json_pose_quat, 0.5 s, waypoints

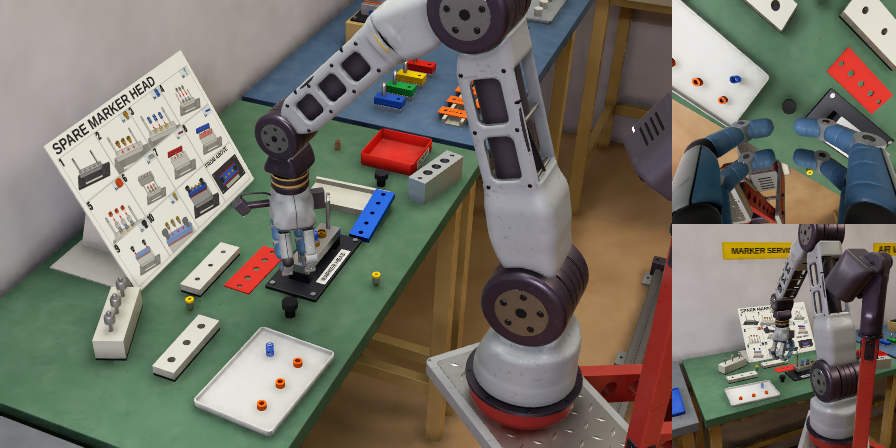R 541 -314 117, -1 0 -100, -19 -98 0, 19, tips 18 -17 131, 18 18 131, -18 17 130, -18 -18 131. Base. Camera 1003 909 1078, -33 -76 -56, -91 41 0
{"arm": {"position": [0.541, -0.314, 0.117], "rotation": [0.000, -0.995, 0.096, 0.006], "gripper": 0.019, "thumb": [0.018, -0.017, 0.131], "index": [0.018, 0.018, 0.131], "middle": [-0.018, 0.017, 0.130], "ring": [-0.018, -0.018, 0.131]}, "base": [0.000, 0.000, 0.000]}

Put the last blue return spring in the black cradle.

{"arm": {"position": [0.603, -0.228, 0.062], "rotation": [0.000, -0.910, 0.415, 0.005], "thumb": [0.018, -0.018, 0.131], "ring": [-0.018, -0.017, 0.131]}}
